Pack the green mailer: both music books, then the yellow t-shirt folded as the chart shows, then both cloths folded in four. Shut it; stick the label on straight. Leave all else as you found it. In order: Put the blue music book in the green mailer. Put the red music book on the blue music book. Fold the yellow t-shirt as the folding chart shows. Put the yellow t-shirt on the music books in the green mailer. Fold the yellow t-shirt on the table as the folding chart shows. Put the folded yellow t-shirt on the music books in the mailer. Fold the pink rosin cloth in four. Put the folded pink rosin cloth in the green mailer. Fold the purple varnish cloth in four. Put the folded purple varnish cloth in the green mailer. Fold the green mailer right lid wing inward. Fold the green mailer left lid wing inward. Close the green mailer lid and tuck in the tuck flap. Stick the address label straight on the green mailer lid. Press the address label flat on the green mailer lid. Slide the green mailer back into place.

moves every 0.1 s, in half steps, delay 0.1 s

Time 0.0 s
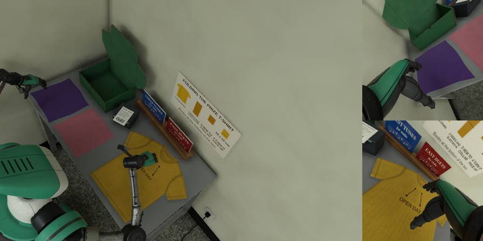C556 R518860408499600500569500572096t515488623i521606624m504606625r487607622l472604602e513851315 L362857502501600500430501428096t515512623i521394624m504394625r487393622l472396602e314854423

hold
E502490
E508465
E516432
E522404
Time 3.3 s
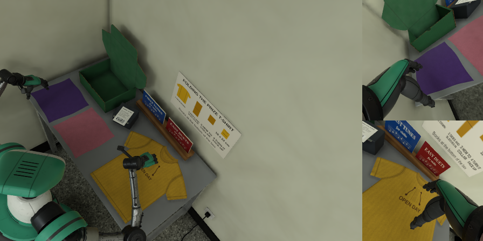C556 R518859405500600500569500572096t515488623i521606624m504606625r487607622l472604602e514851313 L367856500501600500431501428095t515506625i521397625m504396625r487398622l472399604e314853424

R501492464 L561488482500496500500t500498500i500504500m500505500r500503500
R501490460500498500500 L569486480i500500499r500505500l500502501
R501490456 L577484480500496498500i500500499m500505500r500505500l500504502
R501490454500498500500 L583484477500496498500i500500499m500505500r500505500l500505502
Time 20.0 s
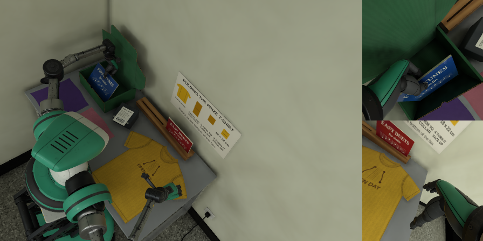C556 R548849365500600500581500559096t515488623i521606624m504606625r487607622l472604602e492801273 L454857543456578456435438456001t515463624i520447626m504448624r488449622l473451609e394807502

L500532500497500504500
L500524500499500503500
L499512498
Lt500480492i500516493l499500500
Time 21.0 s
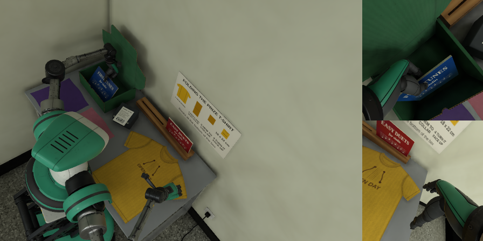C556 R548849365500600500581500559096t515488623i521606624m504606625r487607622l472604602e492801273 L453863543454577455436436456001t515463624i520448626m504448624r488449622l472450609e395808502

L500506500
L500506500
L500506500
L499506498
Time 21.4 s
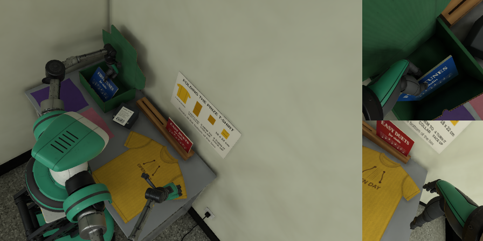C556 R548849365499600500581500559096t515488623i521606624m504606625r487607622l472604602e492801273 L453864543454577455436436456001t515463624i520448626m504448624r488449622l472450609e395808502

L499504498
L500504500
L500504500
hold
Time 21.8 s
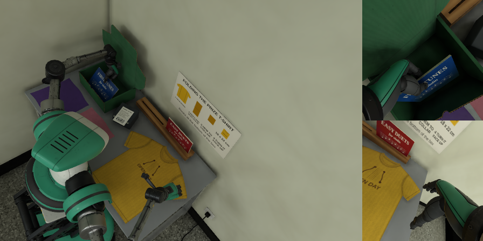C556 R548849365500600500581500559096t515488623i521606624m504606625r487607622l472604602e492801273 L454865543454577455436436457001t515463624i520448626m504448624r488449622l472450609e396809502

Lr499501500l501501500
hold
Lt500485495i500512495m500503499
Lt500495499i500504499m500501500r501500500l500500499
L500500500503500501500t500501500i500499500m500499500r501499500l499499500
L501500502t500501500i500499500m500498500r501498500l500498500
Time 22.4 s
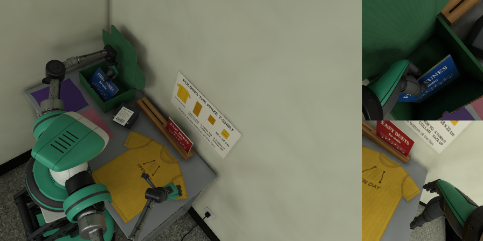C556 R548849365499600500581500559096t515488623i521606624m504606625r487607622l472604602e492801273 L454866543454576455437436456002t515464625i520447626m504448625r487449622l472450609e395809502

L503500501505500502500t500499500i500501500m500500499r500500499l500500501
L504500503505498502500t500499500i500501500m500500499r500499500l500499500
L504500503505498502500t500501499i500498499m500498500r500498500l500498500
L504502503504498500500t500507499i500489499m500491501r501493499l501489499
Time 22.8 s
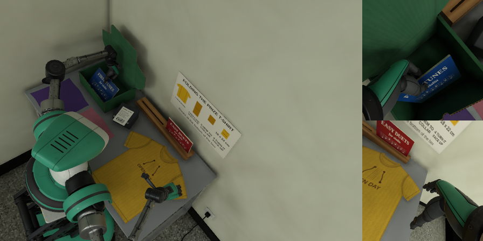C556 R548849365500600500581500559096t515488623i521606624m504606625r487607622l472604602e492801273 L454866544453577457438437454005t515466625i520446626m504446624r488447622l471449610e396808502

L503502501506498499500t500502499i501493499m500497501r500495500l502494499
L503502501t500505500i501492499m500494500r500492500l502486499
L503502501504498498500i501497500m500496500l500492500
L504506503505498497500t500507500i500493500m500491500r500491499l500488500
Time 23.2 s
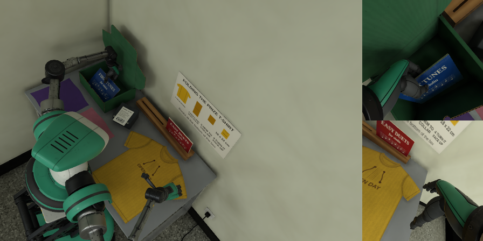C556 R548849365500600500581500559096t515488623i521606624m504606625r487607622l472604602e492801273 L455867544454579459438439451019t514471624i520436625m504438625r488438622l473434609e395809502

L502506504507498496500t500502500i500498500m500495500r500495500l500497500
L501506502507498496500t500506500i500494500m500492500r500494499l500494500
L503508501507498496500t501502500i501498500m500497500r500496500l500499500
L503510501506498494500t501506500i501494500m500494500r500493500l500494500
